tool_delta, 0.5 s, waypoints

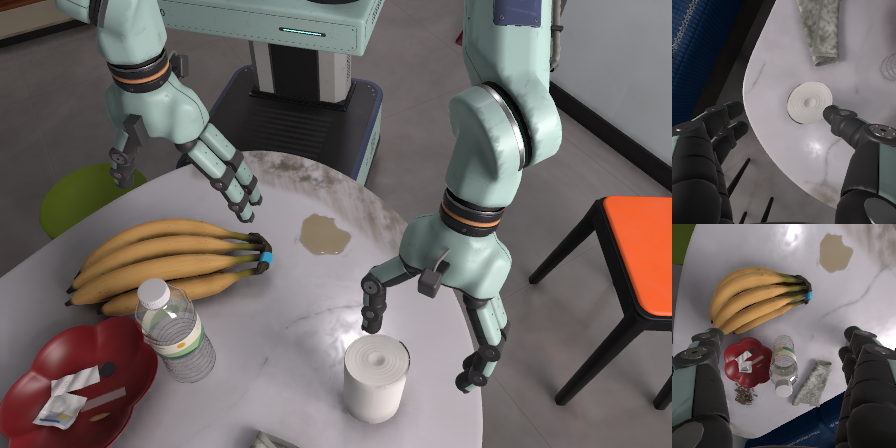R -205 499 452, 0 100 0, 97 0 -25, 152, tips 0 -92 177, 15 90 178, -15 90 178. L 98 563 261, -17 93 -31, -87 0 50, 104, tips 0 64 177, 15 -62 178, -15 -62 178. Camera 1228, -1 79 62, 100 1 0

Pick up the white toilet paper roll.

R500500500 L493532497499489500501t500500500i500500500m500500500
